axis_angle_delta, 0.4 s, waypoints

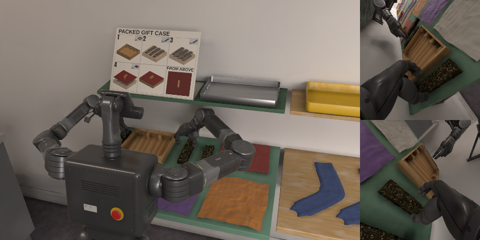R 600 -94 815, 24 0 -97, -1 100 0, 59, tips 15 10 124, 24 84 126, 6 84 125, -10 40 66, -21 39 60. L 596 285 821, 24 0 -97, -2 100 0, 55, tips 15 -12 124, 23 -82 126, 6 -82 125, -10 -40 66, -22 -39 60. Base. Camera -766 -547 1788, 82 29 -50, 31 -95 -5

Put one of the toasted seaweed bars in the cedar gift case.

right position: -0.2 0.1 -3.1; rotation: 0.05 0.13 0.99 0.4; gripper: 6.0; thumb: 0.0 0.0 0.0; index: 0.0 0.0 0.0; middle: 0.0 0.0 0.0; little: 0.1 0.0 0.0
left position: 0.0 0.0 -0.1; rotation: 0.20 0.41 0.89 0.1; gripper: 5.5; thumb: 0.0 0.0 0.0; index: 0.0 0.0 0.0; middle: 0.0 0.0 0.0; ring: 0.0 0.0 0.0; little: 0.1 0.0 0.0
